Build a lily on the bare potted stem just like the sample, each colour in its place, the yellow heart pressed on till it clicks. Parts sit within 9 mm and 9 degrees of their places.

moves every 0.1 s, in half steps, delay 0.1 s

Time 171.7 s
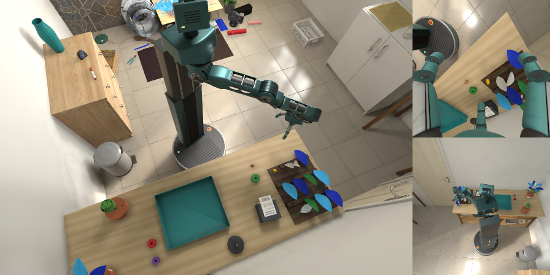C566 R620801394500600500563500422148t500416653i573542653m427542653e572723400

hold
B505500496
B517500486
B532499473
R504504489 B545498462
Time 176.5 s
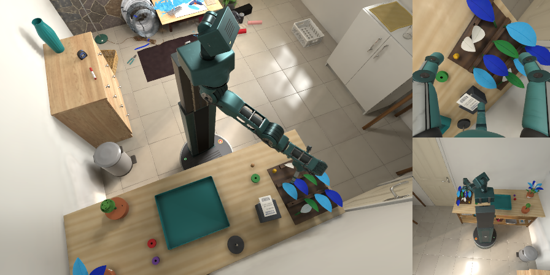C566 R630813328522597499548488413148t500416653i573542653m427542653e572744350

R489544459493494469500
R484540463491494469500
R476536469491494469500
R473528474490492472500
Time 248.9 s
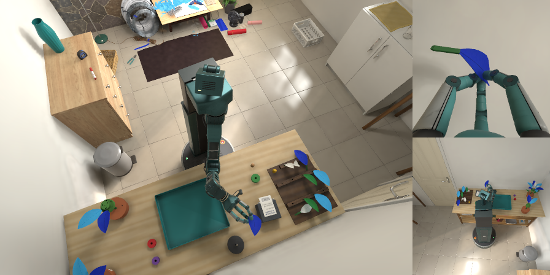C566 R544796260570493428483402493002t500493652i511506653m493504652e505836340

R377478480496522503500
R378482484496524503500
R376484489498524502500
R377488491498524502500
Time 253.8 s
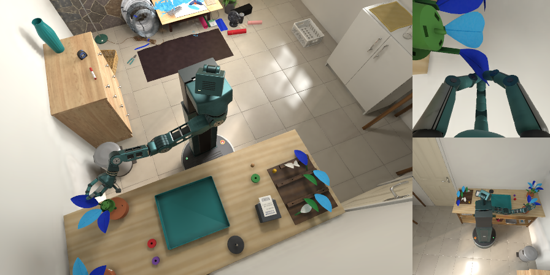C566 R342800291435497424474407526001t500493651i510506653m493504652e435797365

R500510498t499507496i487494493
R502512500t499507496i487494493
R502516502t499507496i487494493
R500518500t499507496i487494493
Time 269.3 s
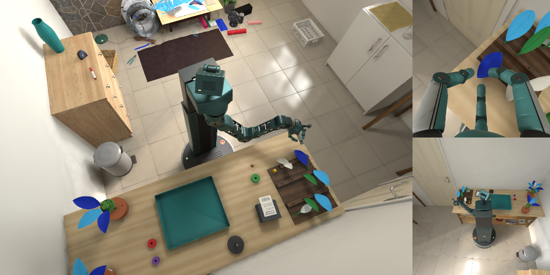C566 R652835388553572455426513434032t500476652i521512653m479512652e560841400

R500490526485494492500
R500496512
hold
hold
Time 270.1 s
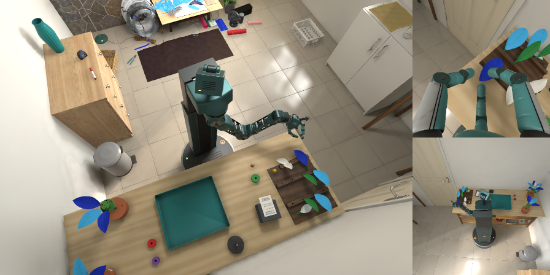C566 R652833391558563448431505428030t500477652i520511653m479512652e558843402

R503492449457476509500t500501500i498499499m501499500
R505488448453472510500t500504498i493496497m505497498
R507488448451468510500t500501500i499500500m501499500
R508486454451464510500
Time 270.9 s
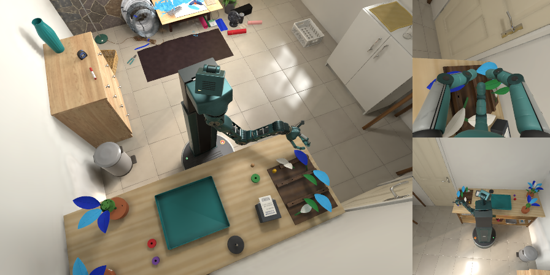C566 R656828372578534447472444422021t500481652i516509652m483510652e557843392

R506490477454460506500
R504488477456460503500
R502488477456460501500
R500488476456460501500
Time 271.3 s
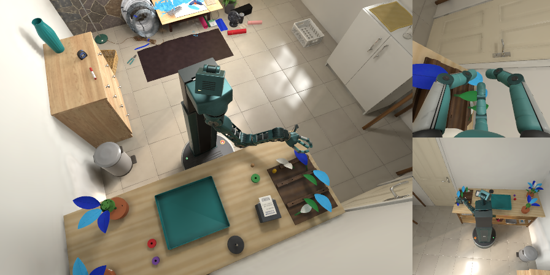C566 R657825367591522464495420440022t500481652i516509653m483510652e556843386

R498488474456462501500
R497486468455464498500
R494486465455466498500
R491484457453468496500
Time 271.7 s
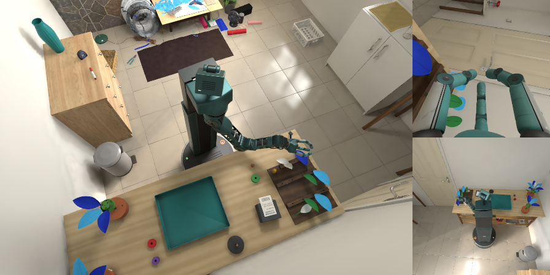C566 R657823361598513485508405470022t500481652i516509653m483510652e555843380

R487484449451470496500
R482490444451472498500
R479492439451476498500
R477498435449476501500
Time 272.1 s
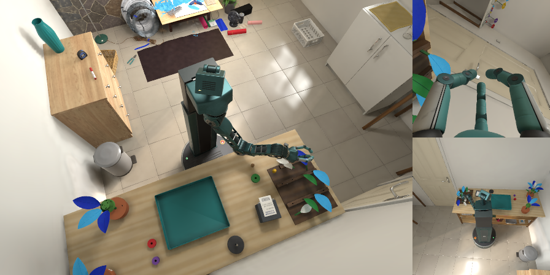C566 R653820351600509503508401507022t500481652i516509653m483510652e554841372

R474506433448476503500
R472518432450476506500
R468528432453476510500
R467540435457476511500
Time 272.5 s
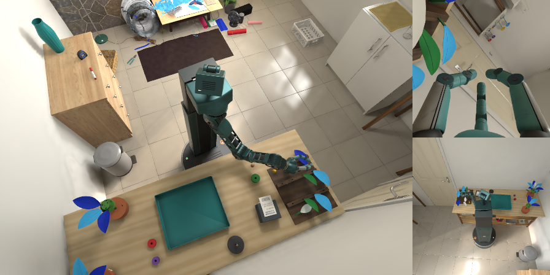C566 R648822336597515517506410544022t500481652i516509653m483510652e551839364

R469550438464478512500
R472556444469478511500
R478558453474480513500
R497554470479486510500
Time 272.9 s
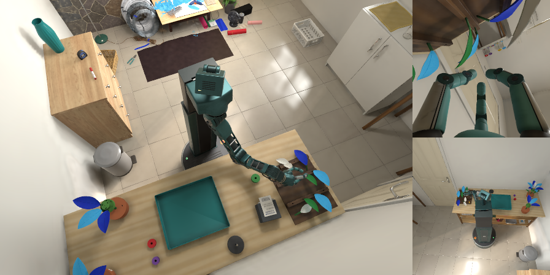C566 R641834324592529528504425566022t500481652i516509653m483510652e548838358

R516544485487490506500
R527532502492494503500
R530518509
R520508509
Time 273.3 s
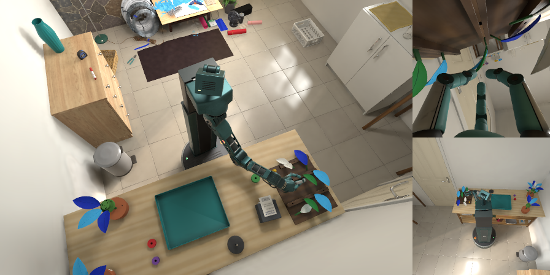C566 R644842321588535531502431573022t500481652i516509653m483510652e551837358

hold
R500500500
hold
R502500500500502502500
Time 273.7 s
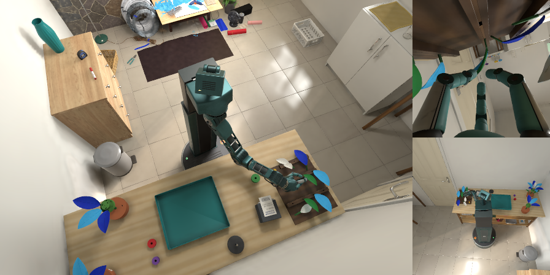C566 R646843322588535531502431573022t500481652i516509653m483510652e551837358

R513506504502504502500
R524510508504506501500
R528514509502506500500
R530512509
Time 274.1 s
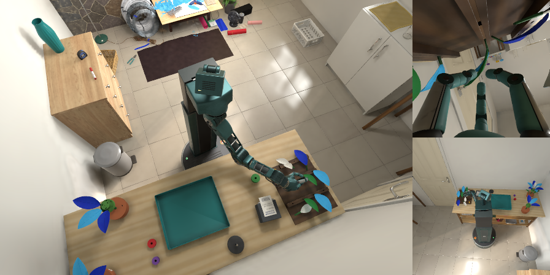C566 R649844323589535529505430571022t500481652i516509653m483510652e553836360

R528512509
R523508506
R515506506
R509504503
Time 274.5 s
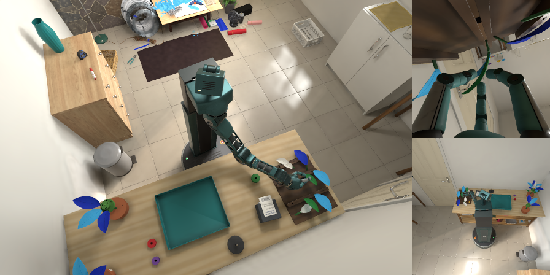C566 R655847325589535528505430571022t500481652i516509653m483510652e556835360

R504502501
hold
hold
hold
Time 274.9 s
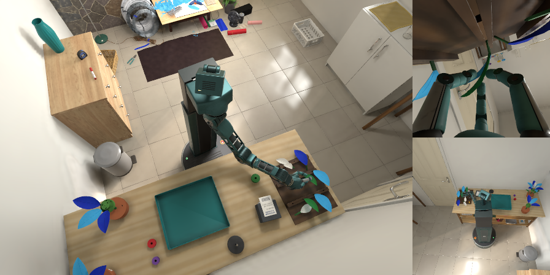C566 R656847325589535528505430572022t500481652i516509653m483510652e556834360

Rt500505500i496497500m504498500
hold
Rt500505500i495497500
Rt500505500i495497500m504498500
Rt500505500i495497500m504498500
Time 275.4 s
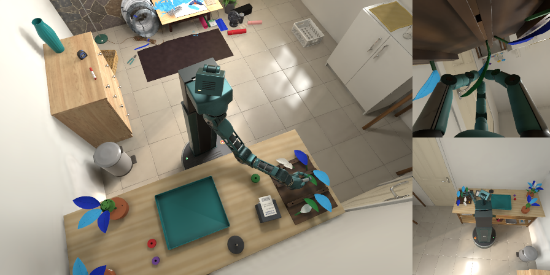C566 R656847325589535528505430572012t500487652i512507653m487508652e556835360

Rt500505500i497498499m504498500
Rt500501500m501500500
Rt500503498i494496496m505497497
Rt500506496i490494494m509495495
Rt500509495i487493493m511494493
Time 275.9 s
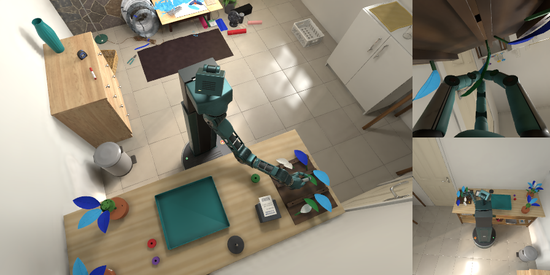C566 R656847325589535528505430571007t500490653i510506653m489506652e556835360

R500496498i489494494
R500488498m508495495
R501478496t500508496i491495495
R502470498
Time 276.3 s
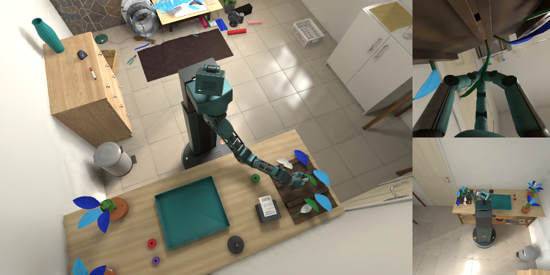C566 R656846325589535528505430571003t500490652i508504652m491505651e556834360

R500466498
R500464498
R500472498i492495496m506496497
hold
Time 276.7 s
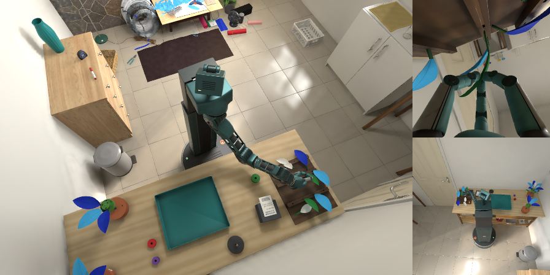C566 R656838324589535528505430572003t500490652i508504652m491505651e558832358

R500498500i493494496m506495497
Rt500509495i493494495m506495496
Ri493494495m505495496
R496496513500496502500i493494495m505495496
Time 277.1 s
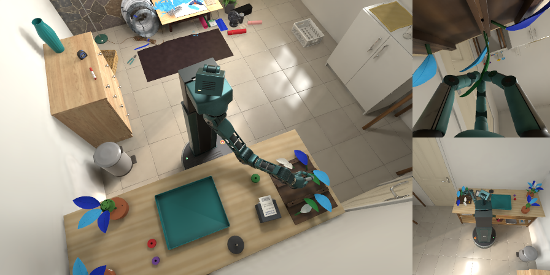C566 R656838324589535528505430571003t500489652i508504652m491505651e558832358

R490486536501490504500i493494495m505495496
R481478558501482506500i494494495m505495497
R474472575501478508500i494493495m505495497
R471470590499474508500i494493496m505494497
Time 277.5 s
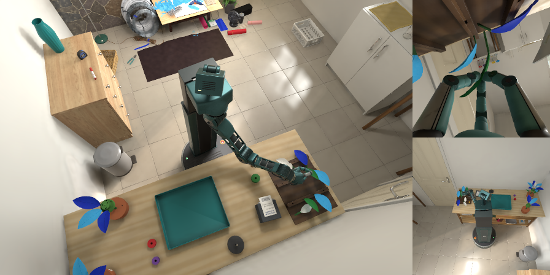C566 R652834336584539538500430571003t500490652i508504651m491505651e558833360

R473470604499472508500i494493496m505494497
R481474613497472507500i494493496m504494497
R490480617496476503500i494493496m504494497
R497484622498478500500i494493496m504494497
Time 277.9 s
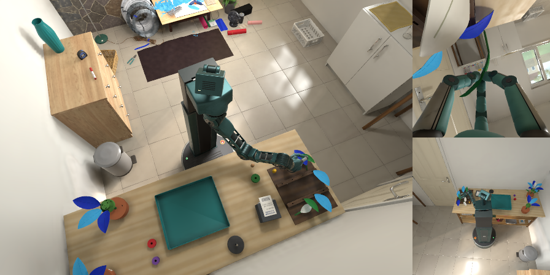C566 R647828360574543551490431572003t500490652i508504652m491505651e560835367

R500486622498482498500i494493496m504494497
R500486618497484496500t500510495i494493496m504494497
R497488614499486494500i494493496m504494497
R495488604501486494500i494492496m504494497
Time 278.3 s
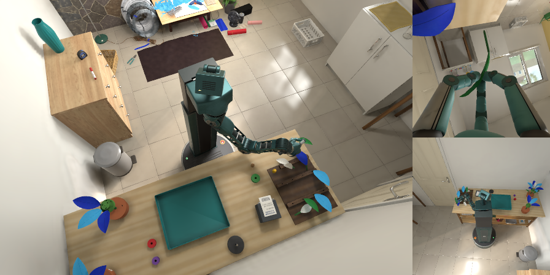C566 R647825385569542559480433572003t500490652i508504652m491505651e562838378

R491490593501488494500i495492496m504494497
R489490579499490496500i495492496m503494497
R489492569499492496500i495492496m503494497
R489492557501492496500i495492496m503494497
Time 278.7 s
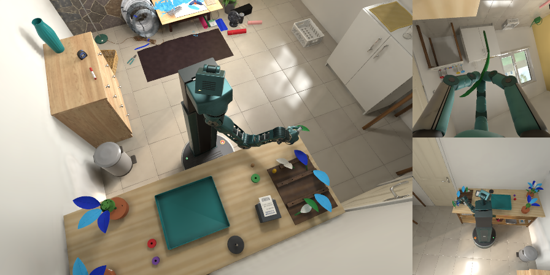C566 R645823403565540564472434570003t500490652i508504652m491505651e561840387

R490494546502494498500i495492496m503494498
R493494530502496498500i495492496m503494498
R496498513i495492496m503494498
Ri495492496m503493497
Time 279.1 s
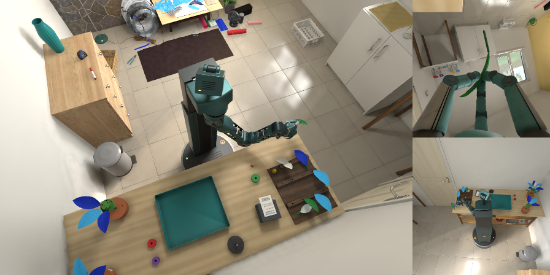C566 R643822410564539566469434569003t500490652i508504652m491505651e561841390

Ri496492496m503493497
Ri496492496m503493497
Ri496492496m502493497 B499500498
Ri496492496m502493497 B498500493
Ri496492496m502493497 B496500485
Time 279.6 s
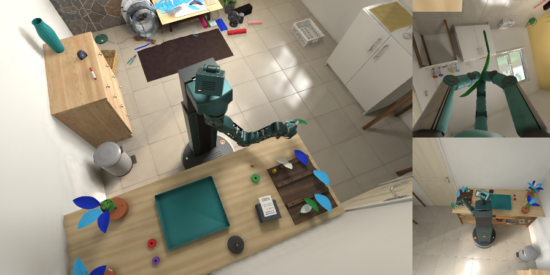C566 R643822410564538566469434568003t500490652i508504652m491505651e560841389

Ri496492496m502493497 B493500477
Ri496492496m502493497 B490500469
Ri496492497m502493498 B488500461
R500498500i496492496m502493498 B487501454
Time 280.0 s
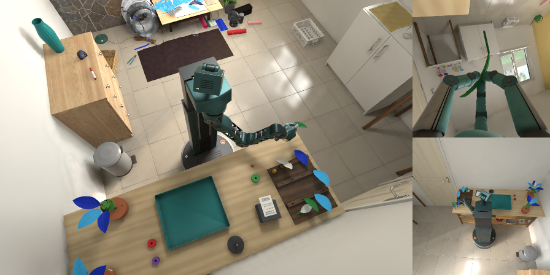C566 R641822402569538561474434571003t500490652i508504652m491505651e556841388

R499500498i496492496m502493498 B485501448
Rt500511494i496492496m502493497 B482501442
Ri496492496m502493497 B480501437
Ri496492496m502493497 B479501432
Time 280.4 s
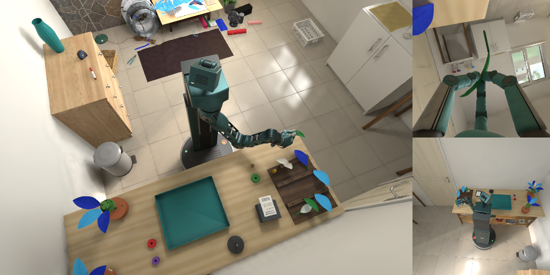C566 R635822386578538549486434574003t500490652i508505652m491505651e548841386

Ri496492497m502493498 B478502427
R499500498i496492497m502493498 B477502423
Ri496492497m502493498 B476502421
Ri496492496m502493497 B475502420
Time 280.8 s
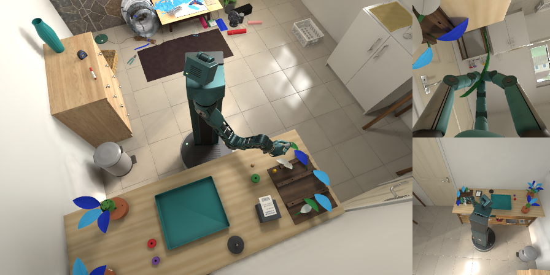C566 R622822366587538531503434575003t500490652i508505652m491505651e537841385

Ri496492496m502493498 B475502417
Ri496492496m502493498 B475502416
Ri496492497m502493498 B474502416
Ri496492496m503493497 B474502417
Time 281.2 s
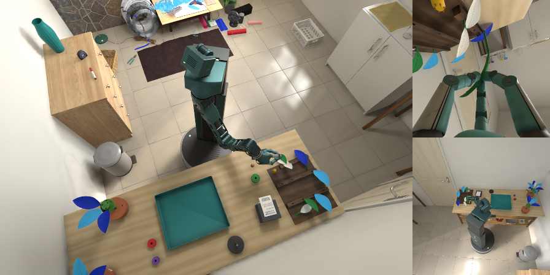C566 R602822348592538508521434572003t500490652i508505652m491505651e525841388

Ri496492496m502493497 B475502419
Ri496492496m502493497 B476502421
Ri496492497m502493498 B477502424
R501500498i496492497m502493498 B478502428
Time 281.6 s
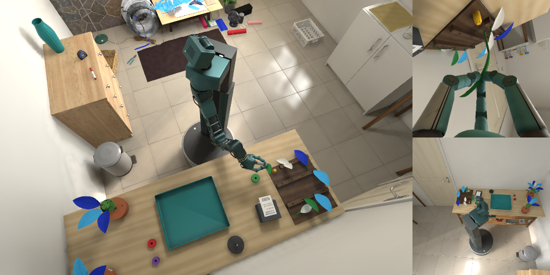C566 R580822336591538486538434565003t500490652i508505652m491505651e515841393

Ri496492497m502493498 B479502433
Ri496492496m502493497 B481502438
Ri496492496m502493498 B483502443
Ri496492496m502493498 B485501449
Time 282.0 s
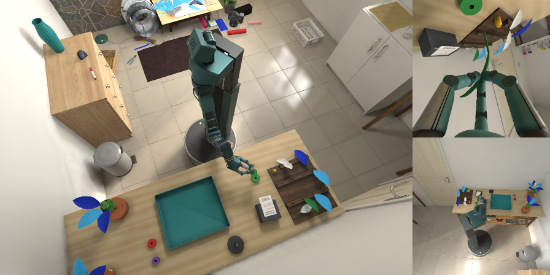C566 R560822330586538468550434556003t500490652i508505652m491505651e507840398

R500500500i496492496m502493497 B486501456
R502500500i496492496m503493497 B488501462
Ri496492496m502493497 B491501469
Ri496492497m502493498 B493501477
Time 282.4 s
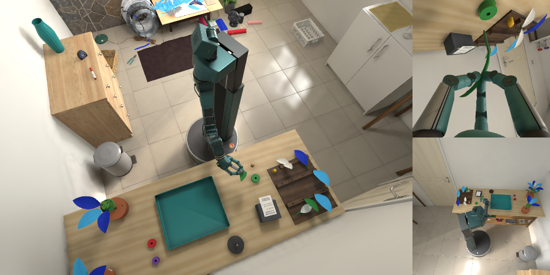C566 R547822329582538457557434549003t500490652i508505652m491505651e504840403

Ri496492497m502493498 B496501484
R502502500i496492497m502493498 B498501492
R502500500i496492496m502493497 B503501494
Ri496492496m502493498 B510501487
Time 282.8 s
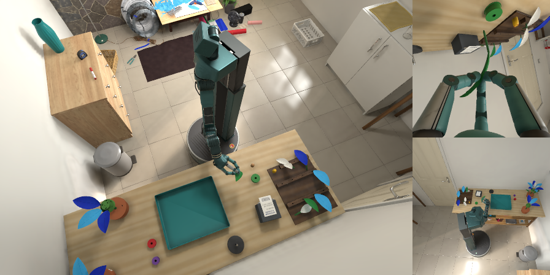C566 R543822329580539454559434547003t500490652i508505652m491505651e503841404

Ri496492496m502493498 B519500475
R492502495i496492496m502493497 B527500461
Ri496492496m503493497 B536499450
Ri496492496m502493497 B544498440
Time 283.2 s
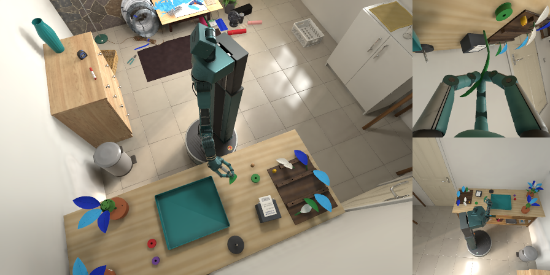C566 R527822321577539449562434543003t500490652i508505652m491505651e489841398

R496500500i496492497m502493498 B550497432
Ri496492497m502493498 B555496426
Ri496492497m502493498 B559495421
Ri496492496m502493497 B563495418
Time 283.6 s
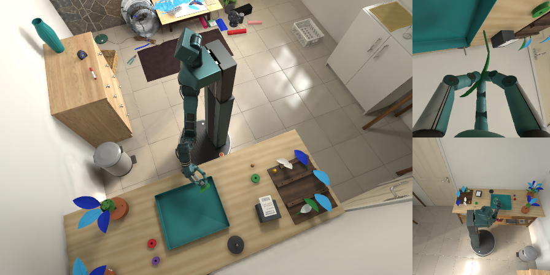C566 R480822309565539435569434530003t500490652i508505652m491505651e456841391

R497498503i496492496m502493497 B565494417
Ri496492496m502493498 B566494416
Ri496492496m502493498 B566494418
Ri496492496m502493498 B564494422
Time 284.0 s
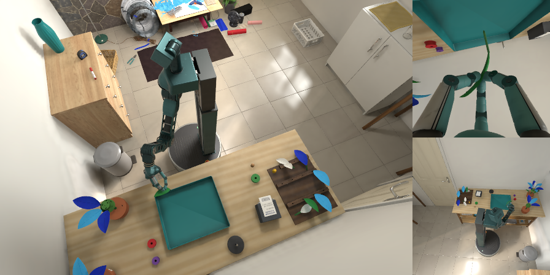C566 R419822306548539421574434512003t500490652i508505652m491505651e416840392

Ri496492496m503493497 B560494426
Ri496492496m503493497 B556495433
Ri496492496m502493497 B551496442
Ri496492497m502493498 B544496450
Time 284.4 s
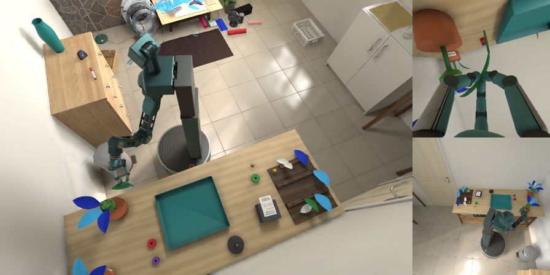C566 R365822317529538413575434496003t500490652i508505652m491505651e382840400

R504500499i496492497m502493498 B536497457
Ri496492497m502493498 B528497468
Ri496492496m503493497 B520498479
Ri496492496m503493497 B511498490
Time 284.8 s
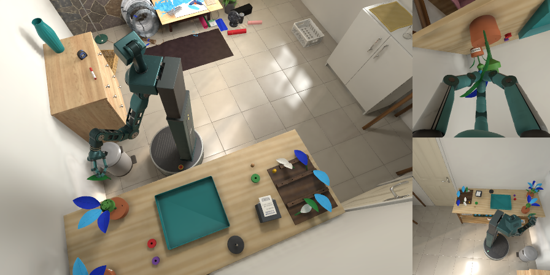C566 R335822328518538409574434487003t500490652i508505652m491505651e365841408

R506498497i496492496m502493497
Ri496492496m502493497
Ri496492496m502493497
Ri496492497m502493498
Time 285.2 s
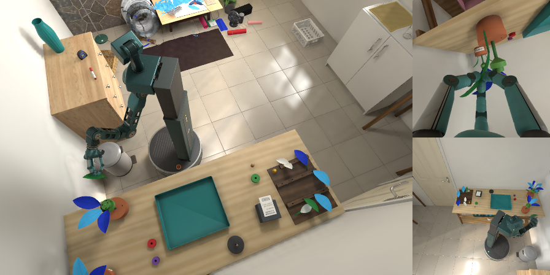C566 R334822328518539409574434486003t500490652i508505652m491505651e364840408

Ri496492497m502493498
Ri496492497m502493498
Ri496492496m502493497
Ri496492496m502493498
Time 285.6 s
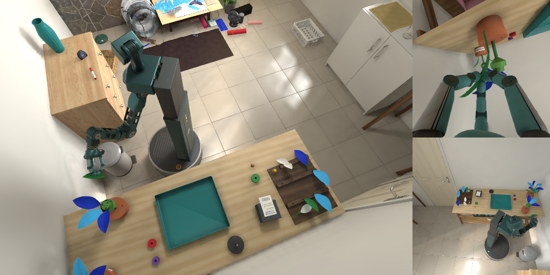C566 R333822329517538409574434486003t500490652i508505652m491505651e364840408

R500500500i496492496m502493498
Ri496492496m502493497
R497500489i496492496m503493497 B500500500
R496498465499498499500i496492496m503493497
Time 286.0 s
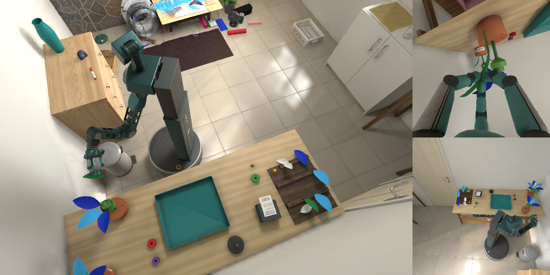C566 R333822328517538409574434486003t500490652i508505652m491505651e364840407

R494498435499494499500i496492497m502493498
R496500411500494500500i496492497m502493498
R499502397500494500500i496492497m502493498
R507504388500492500500i496492496m502493497
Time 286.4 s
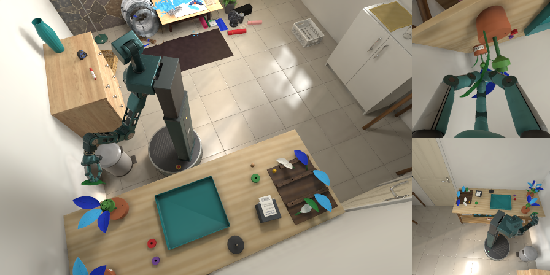C566 R332822313521538410574433489003t500490652i508505652m491505651e362834398

R516504388500492503500i496492496m502493498
R521504397500492503500i496492496m502493498
R527504411501492501500i496492496m502493497
R527504425501494501500i496492496m503493497
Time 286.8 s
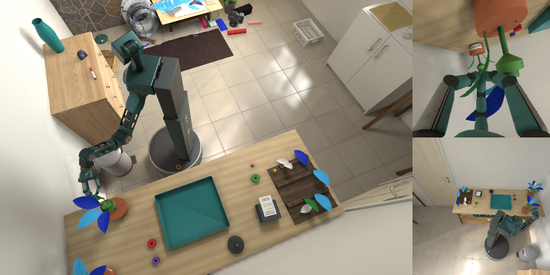C566 R336823290527538412575434494003t500490652i508504652m491505651e363823387

R524508442500496503500i496492496m503493497
R517518463i496492497m502493498
R510520482500498500500i496492497m502493498
Ri496492497m502493498
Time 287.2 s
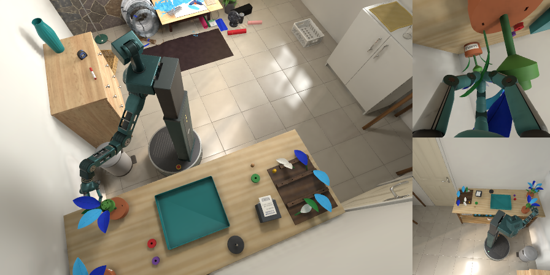C566 R340826280529539413576435496003t500490652i508505652m491505651e365819382

R501502499i496492496m502493497
Ri496492496m502493497
Ri496492496m502493497
Ri496492496m502493497 E504500
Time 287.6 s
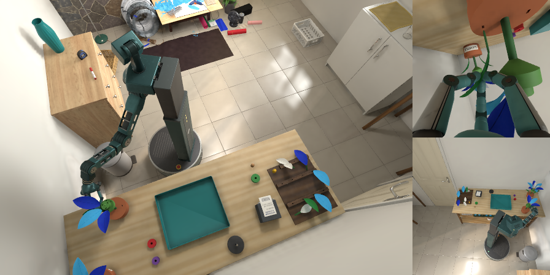C566 R341827279530539413576435497003t500490652i508504652m491505651e365819382

Ri496492496m502493498 E518500
Ri496492496m502493498 E541499
Ri496492496m502493498 E569499
Ri496492497m503493498 E597498
